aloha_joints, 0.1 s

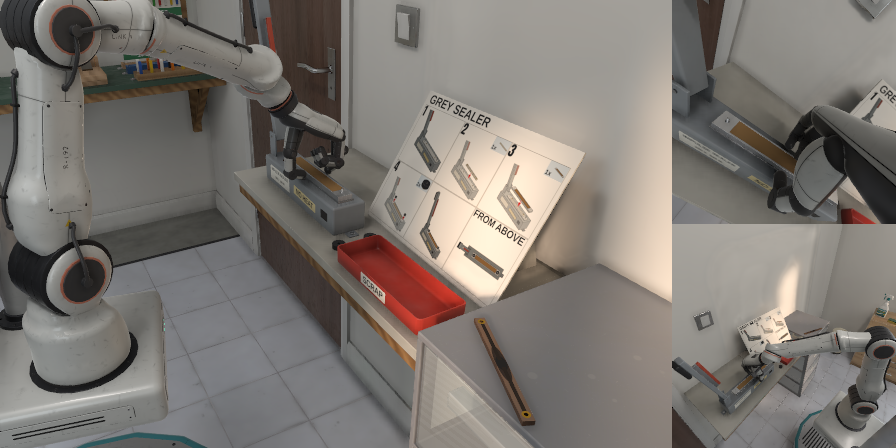R joints -37 5 110 -38 40 33, 552 328 71, 0 -1 -100, 98 21 0, 27, tips 23 33 155, 24 100 156, 9 62 105, -14 57 94, -30 56 85. Torso joints 349. Base. Camera 255 -848 592, 25 85 -47, 96 -28 0
[-0.653, 0.088, 1.912, -0.660, 0.696, 0.582, 0.19, 0.023, 0.033, 0.155, 0.024, 0.100, 0.156, 0.009, 0.062, 0.105, -0.014, 0.057, 0.094, -0.030, 0.056, 0.085, 0.349, 0.000, 0.000, 0.000]

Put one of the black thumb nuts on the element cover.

[-0.645, 0.068, 1.883, -0.636, 0.741, 0.521, 0.19, 0.023, 0.033, 0.155, 0.024, 0.100, 0.157, 0.009, 0.062, 0.105, -0.014, 0.058, 0.094, -0.029, 0.056, 0.085, 0.349, 0.000, 0.000, 0.000]
